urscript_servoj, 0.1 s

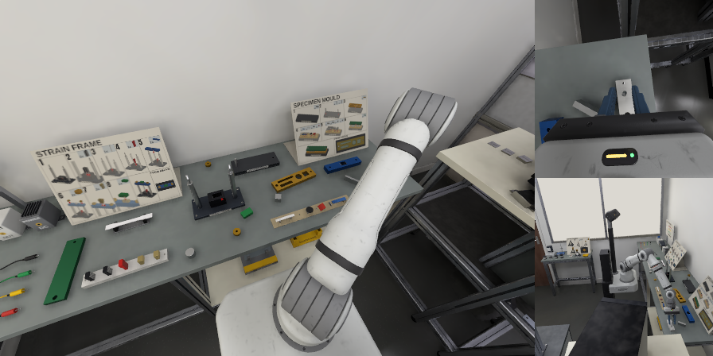R joints 57 49 88 -37 25 -114, 385 -611 65, -2 -45 -89, -100 3 1, 28. Torso joints 554. Base. Camera -2 124 734, 63 -22 -75, -33 -94 0
servoj([0.9979, 0.8561, 1.5321, -0.6504, 0.4448, -1.9887])
rq_move(190)
set_torso([0.554])
set_base([0.000, 0.000, 0.0000])

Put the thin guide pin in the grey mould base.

servoj([0.9979, 0.8683, 1.5325, -0.6684, 0.4336, -1.9686])
set_base([0.000, 0.000, -0.0004])
